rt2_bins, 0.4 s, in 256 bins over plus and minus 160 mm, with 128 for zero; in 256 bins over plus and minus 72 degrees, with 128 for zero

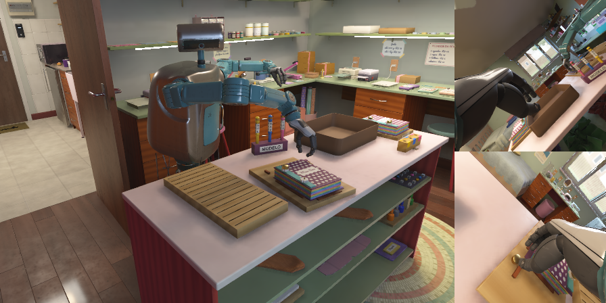R 615 -134 882, 0 -1 -100, 86 -51 0, 31, tips 15 24 124, 21 70 126, 4 70 125. L 387 515 1038, 45 -50 -74, -49 56 -67, 14, tips 15 -32 124, 21 -61 126, 4 -61 125. Base. Camera 735 -1372 1385, -32 87 -38, 94 34 -3

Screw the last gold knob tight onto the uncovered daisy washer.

0 128 128 109 128 128 128 173 128 128 128 128 128 128 128 128 128 128 128 128 128 128 128 218 128 128 128 128 128 128 128 128 128 128 128 128
